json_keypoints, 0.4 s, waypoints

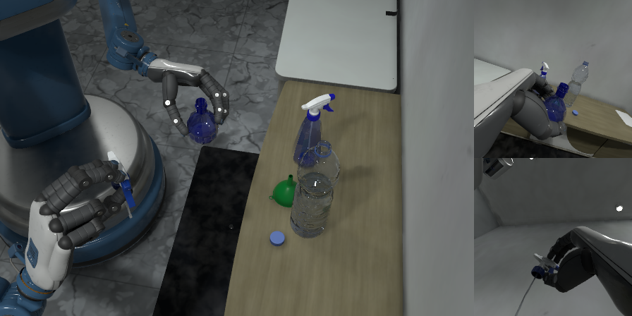R 701 -33 433, -3 100 9, -7 -10 99, 36, tips 23 38 177, 34 96 178, 9 95 177, -14 61 80, -32 60 72. L 462 269 178, 84 -18 -52, -32 -92 -21, 69, tips 21 -20 177, 30 -109 178, 6 -112 178, -18 -107 173, -39 -108 155. Camera 1229 -154 1151, -51 35 -79, 57 82 0
{"right": {"points": [704.6, -152.6, 422.1, 703.1, -30.5, 405.6, 699.0, -35.8, 461.0], "thumb": [22.6, 38.0, 176.6], "index": [33.7, 95.6, 177.8], "middle": [8.9, 94.6, 177.1], "ring": [-14.2, 61.2, 79.6], "little": [-31.5, 59.8, 71.9]}, "left": {"points": [361.8, 290.2, 240.0, 448.1, 228.2, 168.8, 476.7, 310.1, 187.3], "thumb": [20.7, -20.3, 176.6], "index": [29.7, -108.7, 178.0], "middle": [5.9, -111.7, 178.1], "ring": [-17.5, -107.1, 172.9], "little": [-38.8, -108.2, 155.1]}}

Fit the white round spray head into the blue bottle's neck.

{"right": {"points": [696.9, -162.1, 415.3, 688.6, -40.7, 410.3, 684.8, -46.3, 451.0], "thumb": [24.4, 54.3, 172.9], "index": [32.6, 87.0, 175.9], "middle": [8.7, 86.9, 174.4], "ring": [-14.6, 60.7, 79.8], "little": [-30.3, 58.4, 73.0]}, "left": {"points": [408.8, 199.0, 244.5, 496.4, 141.7, 175.3, 521.6, 209.4, 190.4], "thumb": [21.3, -39.7, 174.2], "index": [29.7, -99.3, 176.8], "middle": [5.8, -105.4, 176.9], "ring": [-17.6, -104.5, 172.3], "little": [-38.8, -108.5, 155.1]}}
